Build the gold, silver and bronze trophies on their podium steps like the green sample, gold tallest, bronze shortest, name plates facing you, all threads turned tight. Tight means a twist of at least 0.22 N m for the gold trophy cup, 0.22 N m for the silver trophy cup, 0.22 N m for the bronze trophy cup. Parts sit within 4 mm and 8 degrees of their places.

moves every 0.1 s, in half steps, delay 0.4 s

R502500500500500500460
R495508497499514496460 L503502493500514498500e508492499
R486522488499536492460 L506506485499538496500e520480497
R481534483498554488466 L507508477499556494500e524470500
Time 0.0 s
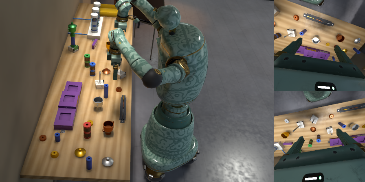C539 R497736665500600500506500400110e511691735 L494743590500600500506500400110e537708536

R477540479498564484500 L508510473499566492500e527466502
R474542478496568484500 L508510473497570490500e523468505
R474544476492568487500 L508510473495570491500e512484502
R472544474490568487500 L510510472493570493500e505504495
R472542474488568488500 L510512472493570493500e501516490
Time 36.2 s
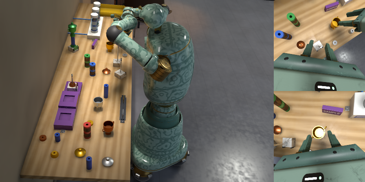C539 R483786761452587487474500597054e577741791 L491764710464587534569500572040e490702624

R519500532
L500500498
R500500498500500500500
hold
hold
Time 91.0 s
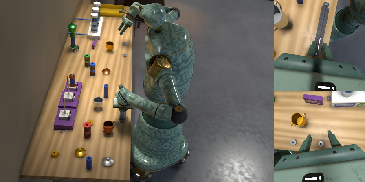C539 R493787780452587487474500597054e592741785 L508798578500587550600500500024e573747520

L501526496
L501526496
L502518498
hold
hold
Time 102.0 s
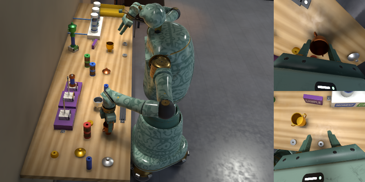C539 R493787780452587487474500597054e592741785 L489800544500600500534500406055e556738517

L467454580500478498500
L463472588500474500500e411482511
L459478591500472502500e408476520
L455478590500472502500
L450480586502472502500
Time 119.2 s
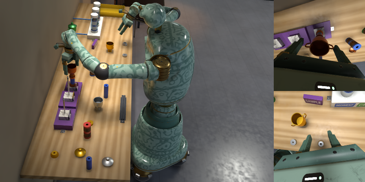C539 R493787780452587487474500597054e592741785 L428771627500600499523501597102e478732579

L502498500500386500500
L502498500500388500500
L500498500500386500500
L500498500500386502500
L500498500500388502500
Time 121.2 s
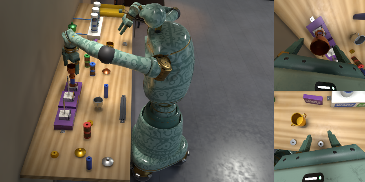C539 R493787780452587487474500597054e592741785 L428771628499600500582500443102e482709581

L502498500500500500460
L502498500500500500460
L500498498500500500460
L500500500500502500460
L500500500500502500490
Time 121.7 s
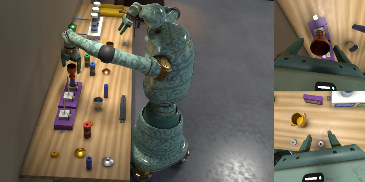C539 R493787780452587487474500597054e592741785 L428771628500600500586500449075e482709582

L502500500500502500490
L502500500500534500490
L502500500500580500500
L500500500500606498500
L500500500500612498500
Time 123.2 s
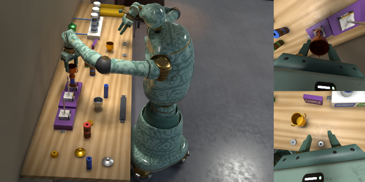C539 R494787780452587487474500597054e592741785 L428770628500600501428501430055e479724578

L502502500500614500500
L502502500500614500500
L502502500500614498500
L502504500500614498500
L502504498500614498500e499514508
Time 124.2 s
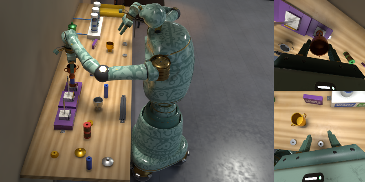C539 R494786780452587487474500597054e592741785 L428770627500600501496499600055e478739581

L502504500500580500500
L500502500498532498500
L500502500498506498500
hold
hold
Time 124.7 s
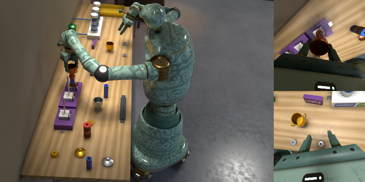C539 R494786780452587487474500597054e592741785 L428770627499600501584500554055e478740581

L500502500498500500540
L500502500498500500540
L500502500500498500532
hold
L502498500
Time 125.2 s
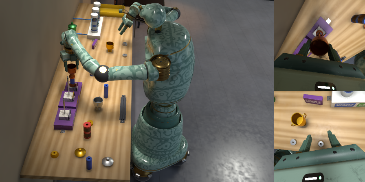C539 R494786780452587487474500597054e592741785 L428770627500600500588500547056e477740581

hold
L502498500500484500500
L502498500498440500500
L500498500498404500500
L500500500500394500500
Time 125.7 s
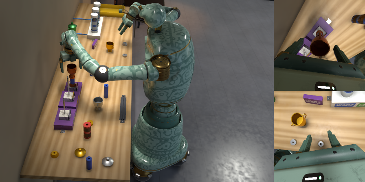C539 R493787780452587487474500597054e592741785 L428771627500600500588500548102e477740581

L502500500500392500500
L502498500500392502500
L502496498500392502500
L502498498500392500500
L500500500500392500500
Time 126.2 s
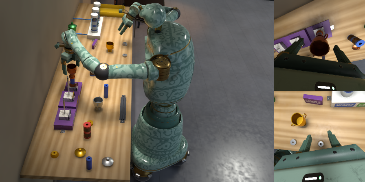C539 R493787780452587487474500597054e592741785 L428771628500600499535500594102e478733579

L500498502500392502500
L502498500500392502500
L502498500500392500500
L500498500500392500500
L500498500500394500500e507466505
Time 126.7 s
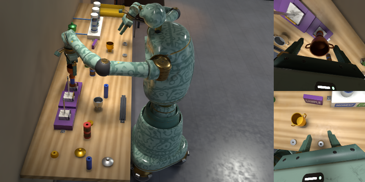C539 R493787780452587487474500597054e592741785 L428771627500600500436500577102e479725578

L502498502500392500500
L502498500500392502500
L500498500500392502500
L500498500500392500500
L500498500500392500500
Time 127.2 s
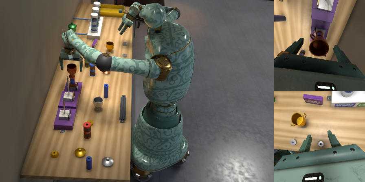C539 R493787780452587487474500597054e592741785 L428771628500600500401500484102e481717579

L500498500500392502500
L500498500500410502500e504492501
L502498500500454500500
L502500498500486500500
hold
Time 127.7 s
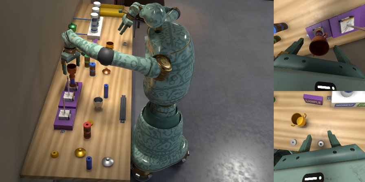C539 R493787780452587487474500597054e592741785 L428771628500600500465500406102e482709581

hold
L500500500500502500460
L500500500500502500460
L500498500500500500460
L502498500500500500460
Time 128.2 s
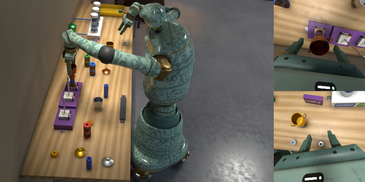C539 R493787780452587487474500597054e592741785 L428771628499600500496500400102e482710581

L502498500500500500460
L502500500502500500490
L502500500500518500490
L502500500500560498490
L502500500500594498500
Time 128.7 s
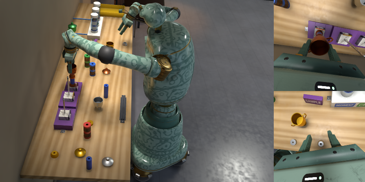C539 R493787780452587487474500597054e592741785 L428771628499600500495500400056e482710581

L502500500500606498500
L502500498500608498500
L502500498500610498500
L502502498500610498500
L502502498500608498500e494524499
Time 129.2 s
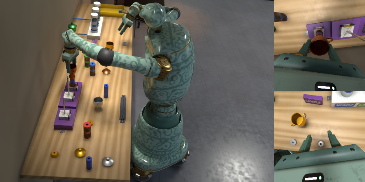C539 R493787780452587487474500597054e592741785 L428771628499600500447500415056e481715579

L502502498500596498500
L502502498498568498500
L502502498498546498500
L502502498498538498500
L502502498500536498500
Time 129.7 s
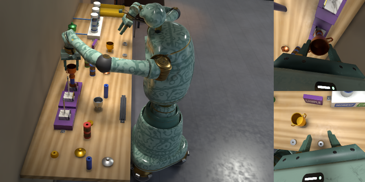C539 R494787780452587487474500597054e592741785 L428771628500600501400500494056e480722578

L502502498500534498500
L502502498498546498500
L502502500498576498500
L502504498498600498500
L502504498500608498500
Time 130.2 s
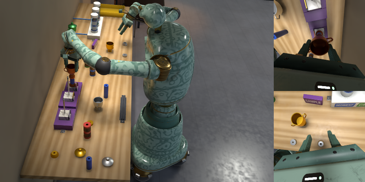C539 R494787780452587487474500597054e592741785 L428771628500600501409499542056e479725577

L502504498500608498500
L502504498498608498500
L502504498498610498500
L502504498498610498500
L500504500498608498500
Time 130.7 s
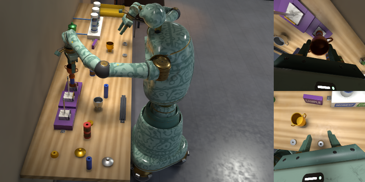C539 R494787780452587487474500597054e592741785 L428771628499600501473499596056e478733578

L500504500498608498500e498514512
L500504500498592500500
L500504500498550500500e500502502
hold
hold
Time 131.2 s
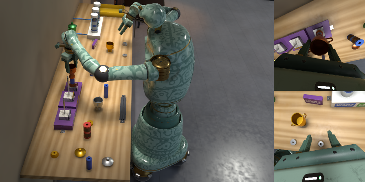C539 R494786780452587487474500597054e592741785 L428771627500600501570500572056e477740581

L500500500500500500500
hold
hold
hold
L500500500500500500500
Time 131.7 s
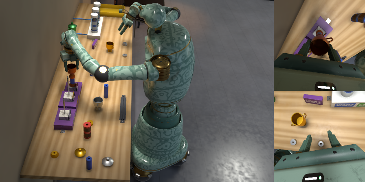C539 R494787780452587487474500597054e592741785 L428771627500600500589500545056e477740581

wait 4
L500500500500500500540
L500500500500500500540
L502498500500500500531
L502498500
hold
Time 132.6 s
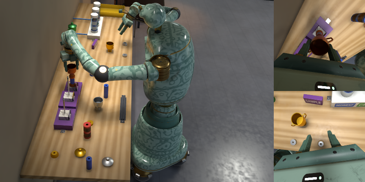C539 R494786780452587487474500597054e592741785 L428771627500600501589500545057e477740581

hold
L500500500498476500500
L500502500498430500500
L502502500498396502500
L502500500498386502500
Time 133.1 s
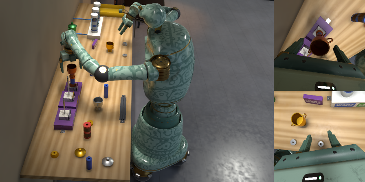C539 R493787780452587487474500597054e592741785 L428771627500600501589500545102e477740581

L500498500500386502500
L500498498500386500500
L502498498500386500500
L502498500500386502500
L502498500500386502500
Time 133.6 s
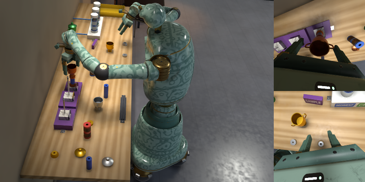C539 R493787780452587487474500597054e592741785 L428771628500600499530501595102e478733579

L502498500500386500500
L500498500500386500500
L500498502500386502500
L502498500500386502500
L502498500500386500500
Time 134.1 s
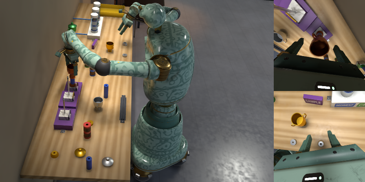C539 R493787780452587487474500597054e592741785 L428771627500600500429500570102e479724578

L500498500500386500500e509462509
L500498502500388500500
L500498500500386500500
L500498500500386502500
L500498500500386502500e503486506
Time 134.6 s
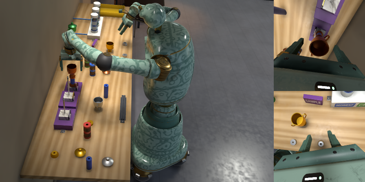C539 R493786780452587487474500597054e592741785 L428771628500600500405500468102e481715579

L502498500500386500500e502498500
L500498498500386500500e500498502
L500498498500386502500e500502498
L500500500500386502500
L500500500500384502500e502498502
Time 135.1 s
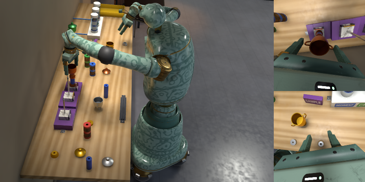C539 R493787780452587487474500597054e592741785 L428771628500600500485500401102e482710581

L502498500500408500500
L502500500502454500500
hold
hold
hold
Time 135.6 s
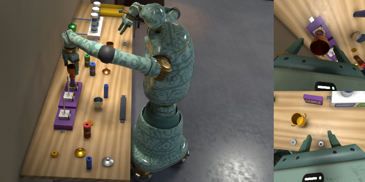C539 R494787780452587487474500597054e592742785 L428771628500600500580500440102e482709582

L500500500500500500460
L500498500500500500460
L502498500500500500460
L502498500500500500460
L500500500500500500490
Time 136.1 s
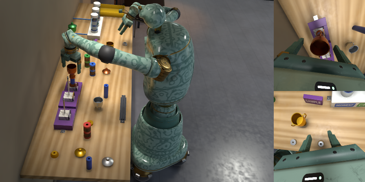C539 R493787780452587487474500597054e592742785 L428771628500600500587500450099e482709581

L500500500500500500490
L500500500498522500490
L502500500498566500500
L502500500500600498500
L502500498500612498500
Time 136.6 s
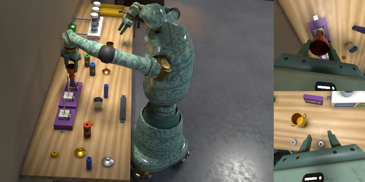C539 R493787780452587487474500597054e592742785 L428771628500600501587500451055e482709581

L502500498500612498500
L502502498498612498500
L502502498498612500500
L502502498498612500500
L502502498498612498500
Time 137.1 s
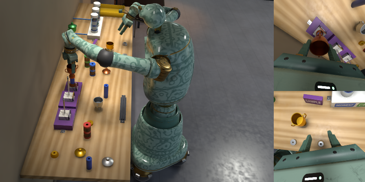C539 R493787780452587487474500597054e592742785 L428771628499600501538501407055e481714579

L502502498496612501500
L502502498498612500500
L500502498498612500500
L500502498498612500500
L502502498498612500500
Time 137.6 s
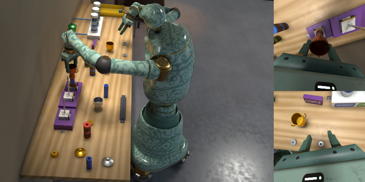C539 R493787780452587487474500597054e592742785 L428771628500600502428501430055e479725577

L502502498500612500500
L500502498500612500500
L500502500500612500500
L500502500500612500500
L500502500500614500500
